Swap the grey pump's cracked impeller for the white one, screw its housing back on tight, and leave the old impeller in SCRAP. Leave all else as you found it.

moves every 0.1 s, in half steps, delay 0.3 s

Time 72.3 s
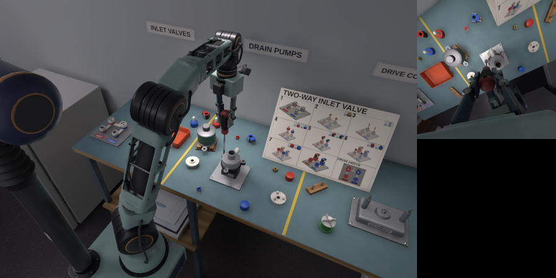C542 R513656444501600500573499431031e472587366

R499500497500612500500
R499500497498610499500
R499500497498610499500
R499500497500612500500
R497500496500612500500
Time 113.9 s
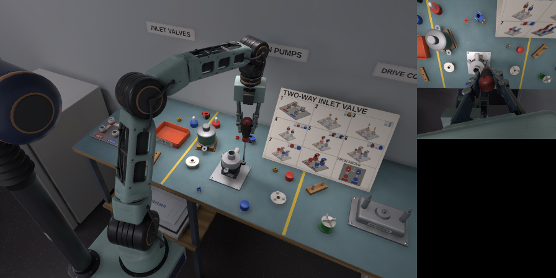C542 R530657435501600500600499491031e460588381

R499506497500388500500
R499506497500386500500
R501506498499388502500
R501506498500388500500
R499506497500388500500
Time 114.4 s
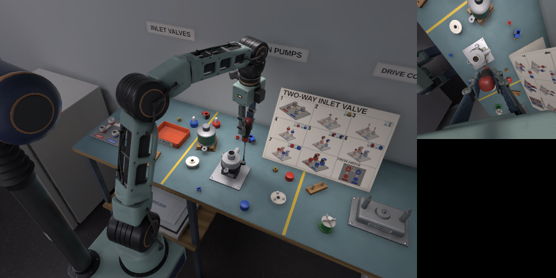C542 R530657435501600501559499581031e462587378

R499506497500386500500
R502506496500390500500
R504506497500388500500
R503506499498388499500
R503506499498386499500
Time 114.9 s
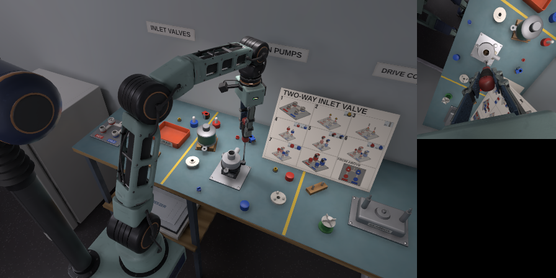C542 R529657434500600501460500592031e464586375

R503506499500386500500
R505506498500388500500
R504506500500388500500
R504506502498386499500
R504506502500386500500
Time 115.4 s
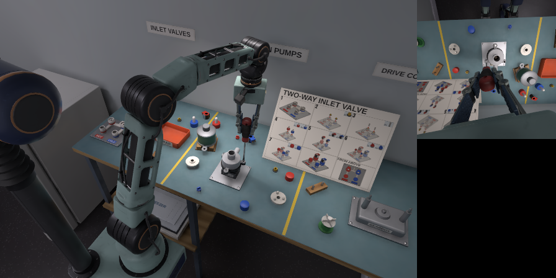C542 R530657433500600500401500514031e466586374

R504506502500388500500
R504506502500390500500
R503506504500400500500
R501506503500420500500
R501506503500450500500
